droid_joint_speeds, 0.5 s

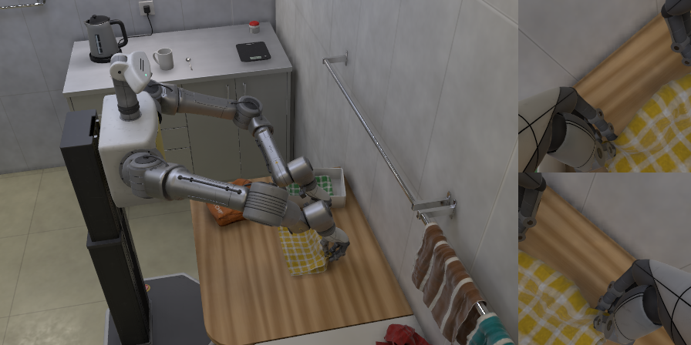R joints 88 59 -125 104 52 -31 85, 648 -279 59, -25 0 -97, 97 8 -25, 0, tips 18 47 133, 24 60 135, 6 58 135, -11 51 129. L joints 72 17 -83 84 50 -72 83, 647 -97 59, -25 0 -97, -96 9 25, 0, tips 18 -46 133, 28 -59 136, 5 -57 135, -12 -56 129. Torso joints 762. Base. Camera 237 -1408 1400, 12 76 -63, 98 -18 -3

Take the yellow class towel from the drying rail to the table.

[-0.07, -0.20, 0.06, -0.33, 0.56, 0.05, -0.48, 1.00, 0.000, 0.000, 0.000, 0.000, 0.000, 0.000, 0.000, 0.000, 0.000, 0.000, 0.000, 0.000, 0.00, -0.15, 0.01, -0.43, 0.24, 0.14, -0.31, 1.00, 0.000, 0.000, 0.000, 0.000, 0.000, 0.000, 0.000, 0.000, 0.000, 0.000, 0.000, 0.000, 0.003, 0.000, 0.000, 0.000]
